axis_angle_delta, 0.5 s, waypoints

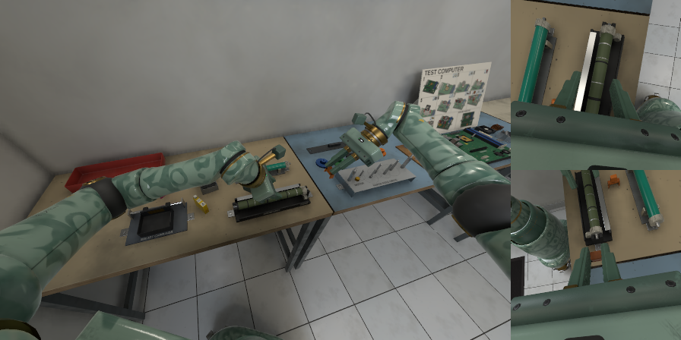R 596 -135 123, -33 63 -70, 88 47 0, 17. L 505 29 89, 41 -41 -81, -86 -46 -20, 45. Base. Head 12 46. Camera 172 17 509, 68 14 -72, 21 -98 0

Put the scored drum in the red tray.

right position: 0.0 0.1 -0.1; rotation: -0.87 -0.46 -0.17 0.6; gripper: 0.0
left position: 0.1 0.0 -2.0; rotation: -0.57 0.58 -0.58 0.1; gripper: 3.8
base: 0.0 0.0 0.0
head: -0.1 0.0
